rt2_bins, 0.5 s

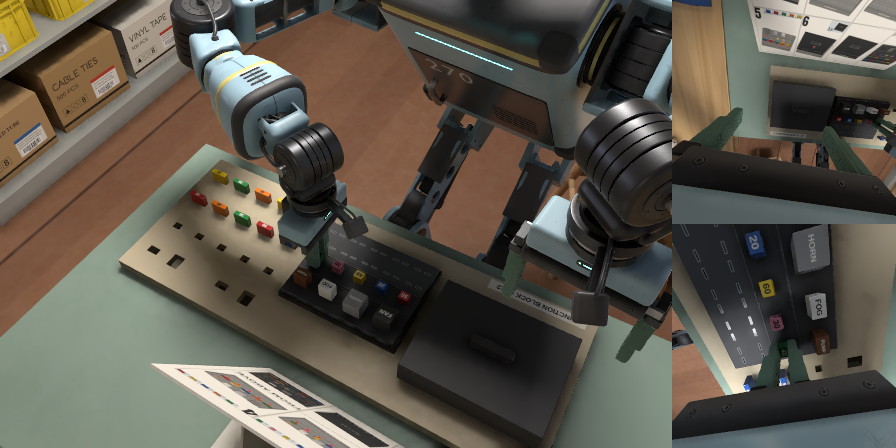R 511 -36 50, 0 0 -100, 99 11 0, 12. L 554 332 286, 0 0 -100, 0 -100 0, 110. Camera 941 368 819, -49 -42 -76, -61 79 -3

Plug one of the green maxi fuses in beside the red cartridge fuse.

0 128 128 136 128 129 128 199 128 128 128 128 128 128 0
